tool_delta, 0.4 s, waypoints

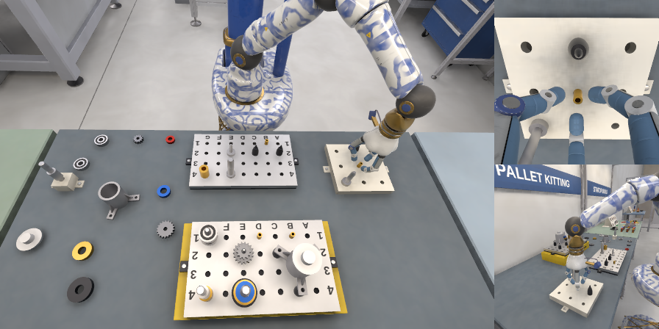R 400 611 407, -1 100 1, 88 1 -47, 31, tips 0 -24 146, 20 12 147, -20 12 147. Base. Camera 1525, 4 85 53, 100 -5 0

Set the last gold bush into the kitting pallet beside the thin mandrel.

R500502514501500501501t500500500i500500500m500500499 B500500500
